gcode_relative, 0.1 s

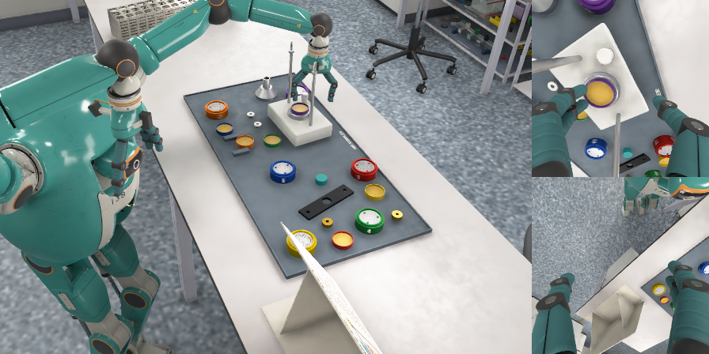R 319 -191 367, 0 0 -100, 1 100 0, 126, tips 0 -75 146, 12 74 147, -12 74 147. L 499 549 118, -2 -3 -100, 97 23 -2, 91, tips 0 55 146, 12 -53 147, -12 -54 147. Base. Camera 837 -962 1108, -23 72 -65, 95 32 1

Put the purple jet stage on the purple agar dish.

T2 G91 G1 X4.6 Y2.0 Z1.5 A0.2 B0.1 C-3.0 S93.2
